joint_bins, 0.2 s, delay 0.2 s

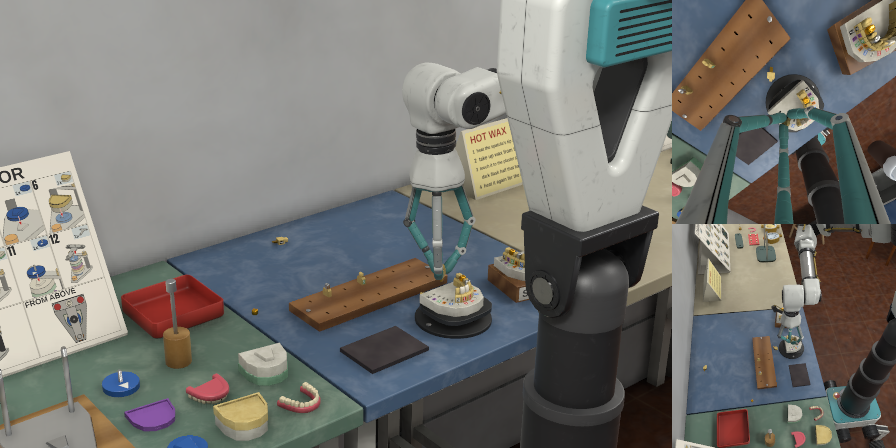R joints 68 45 -101 126 63 -81 -114, 402 -128 89, -4 -3 -100, -94 -33 5, 6, tips 0 -2 198, 11 6 198, -13 7 198. Torso joints 514. Base. Camera -753 878 869, 74 -52 -42, -58 -82 -1

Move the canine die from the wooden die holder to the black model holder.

128 128 128 128 129 128 124 0 128 128 128 128 128 128 128 128 128 128 128 128 128
